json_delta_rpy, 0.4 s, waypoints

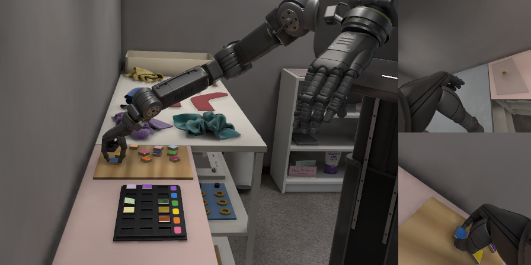R 367 -609 23, 0 0 -100, 70 -71 0, 13, tips 13 21 104, 13 55 105, 6 37 61, -8 33 54, -18 33 49. L 465 122 360, 0 0 -100, -100 0 0, 81, tips 13 10 103, 18 -89 104, 3 -90 105, -11 -90 102, -24 -88 86. Base. Camera 967 425 519, -64 -70 -32, -75 66 5

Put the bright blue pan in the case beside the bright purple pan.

{"right": {"position": {"x": 2.5, "y": 12.2, "z": 18.4}, "rotation": {"roll": 0.0, "pitch": 0.0, "yaw": 7.0}, "grip": 0.00, "thumb": {"thumb_x": 0.1, "thumb_y": 8.9, "thumb_z": -2.0}, "index": {"index_x": 1.2, "index_y": -9.7, "index_z": -2.9}, "middle": {"middle_x": 0.0, "middle_y": 0.0, "middle_z": -4.4}, "ring": {"ring_x": 0.0, "ring_y": 0.0, "ring_z": -3.4}, "little": {"little_x": 1.2, "little_y": 0.0, "little_z": -2.4}}, "left": {"position": {"x": 0.1, "y": -0.1, "z": 0.0}}, "base": {"forward": -0.1, "left": 0.0, "turn_left": 0.0}}
